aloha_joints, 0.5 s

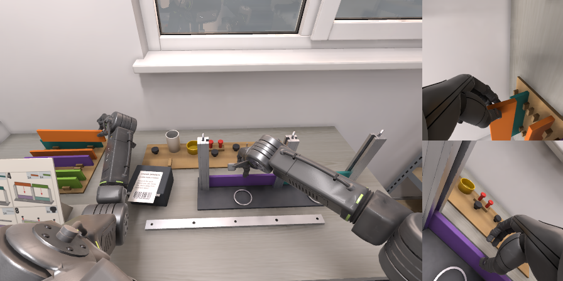R joints 75 -5 -91 67 49 -54 45, 548 189 93, 2 1 -100, 79 62 3, 28, tips 13 19 105, 20 59 105, 5 60 105, -8 34 56, -18 33 50. L joints 20 28 33 78 -33 -64 -21, 409 717 110, -47 68 -56, -83 -56 0, 3, tips 12 -32 104, 20 -47 105, 4 -47 105, -9 -36 47, -18 -35 43. Torso joints 676. Base. Head 32 41. Camera 125 48 603, 63 40 -66, 53 -85 0
[0.350, 0.494, 0.580, 1.365, -0.574, -1.114, -0.361, 0.03, 0.012, -0.032, 0.104, 0.020, -0.047, 0.105, 0.004, -0.047, 0.105, -0.009, -0.036, 0.047, -0.018, -0.035, 0.043, 1.302, -0.088, -1.592, 1.175, 0.858, -0.947, 0.784, 0.34, 0.013, 0.019, 0.105, 0.020, 0.059, 0.105, 0.005, 0.060, 0.105, -0.008, 0.034, 0.056, -0.018, 0.033, 0.050, 0.676, 0.000, 0.000, 0.000, 0.560, 0.723]

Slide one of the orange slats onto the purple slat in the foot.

[0.252, 0.477, 0.491, 1.584, -0.662, -1.159, -0.450, 0.00, 0.018, -0.069, 0.079, 0.016, -0.026, 0.095, 0.003, -0.027, 0.092, -0.009, -0.037, 0.047, -0.018, -0.035, 0.042, 1.389, 0.014, -1.548, 1.311, 0.947, -0.995, 0.655, 0.34, 0.013, 0.019, 0.105, 0.020, 0.059, 0.105, 0.006, 0.060, 0.105, -0.008, 0.034, 0.056, -0.017, 0.033, 0.050, 0.676, 0.000, 0.000, 0.000, 0.560, 0.723]
